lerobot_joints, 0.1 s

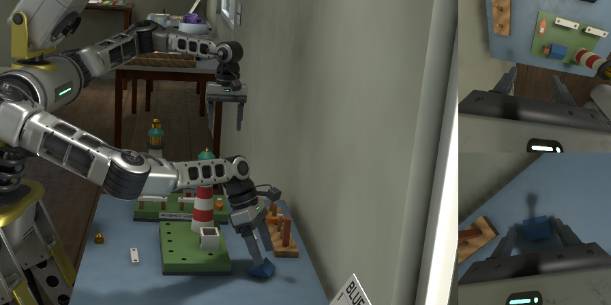R joints 68 7 -79 58 -136 74 67, 609 -47 54, 41 -9 -91, -20 -98 0, 78. L joints 125 62 -123 93 -75 87 -54, 450 370 247, 0 0 -100, -98 -17 0, 68. Torso joints 393. Base. Camera 680 -1564 728, -10 96 -28, 99 13 6
{"right_j1.pos": 67.8, "right_j2.pos": 6.8, "right_j3.pos": -79.5, "right_j4.pos": 58.3, "right_j5.pos": -135.5, "right_j6.pos": 74.1, "right_j7.pos": 66.5, "right_grip.pos": 71, "left_j1.pos": 124.6, "left_j2.pos": 62.3, "left_j3.pos": -123.4, "left_j4.pos": 93.1, "left_j5.pos": -74.8, "left_j6.pos": 87.2, "left_j7.pos": -54.1, "left_grip.pos": 62, "t1.pos": 392.5, "forward.pos": 0.0, "left.pos": 0.0, "turn_left.pos": 0.0}

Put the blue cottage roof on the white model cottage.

{"right_j1.pos": 67.5, "right_j2.pos": 6.6, "right_j3.pos": -79.6, "right_j4.pos": 57.8, "right_j5.pos": -135.7, "right_j6.pos": 73.6, "right_j7.pos": 66.5, "right_grip.pos": 71, "left_j1.pos": 124.6, "left_j2.pos": 62.3, "left_j3.pos": -123.4, "left_j4.pos": 93.1, "left_j5.pos": -74.8, "left_j6.pos": 87.2, "left_j7.pos": -54.1, "left_grip.pos": 62, "t1.pos": 392.5, "forward.pos": 0.0, "left.pos": 0.1, "turn_left.pos": 0.0}
